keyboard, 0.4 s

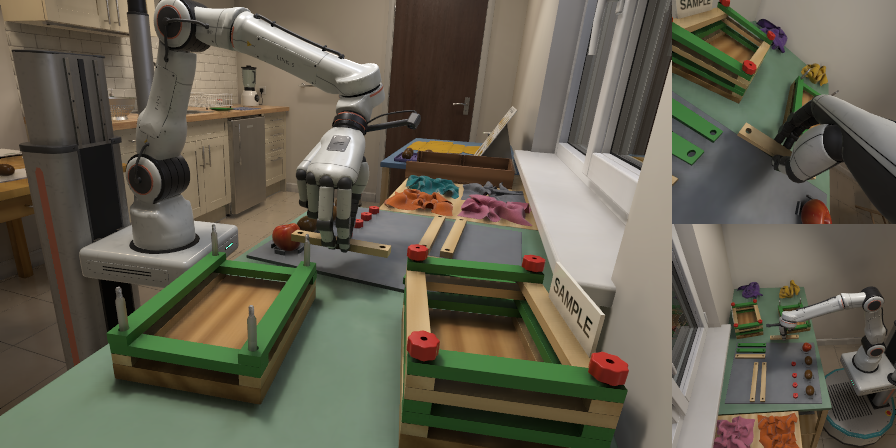R 20 265 707, 0 100 0, -35 0 -94, 20, tips 22 46 176, 34 87 178, 10 87 177, -14 58 85, -30 58 76. Base. Camera 347, 1 32 95, 100 -4 0

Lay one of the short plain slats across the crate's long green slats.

> a55 r64 s33 q4 x15 ring -1 1 -4 little -1 1 -3
